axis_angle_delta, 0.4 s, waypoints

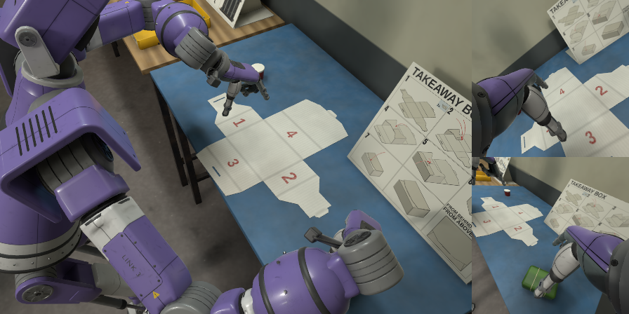R 445 -422 161, -15 27 -95, 87 49 0, 72, tips 15 -12 123, 15 106 124, 6 43 74, -10 40 66. L 471 8 181, 0 0 -100, -100 0 0, 72, tips 15 12 123, 15 -106 124, 6 -44 74, -10 -40 66. Base. Camera 144 -705 867, 24 62 -75, 89 -44 -7

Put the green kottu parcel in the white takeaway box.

right position: -0.1 0.0 -2.1; rotation: -0.86 0.30 -0.41 0.1; gripper: 6.2; thumb: 0.0 0.5 0.1; index: 0.0 -0.5 0.1; middle: 0.0 0.0 0.0; ring: 0.0 0.0 0.0
left position: 2.1 3.4 -0.5; rotation: 0.01 0.00 -1.00 5.2; gripper: 5.6; thumb: 0.0 -1.2 0.1; index: 0.0 1.2 0.1; middle: 0.0 0.0 -0.1; ring: 0.0 0.0 0.1
base: 0.0 0.0 0.0
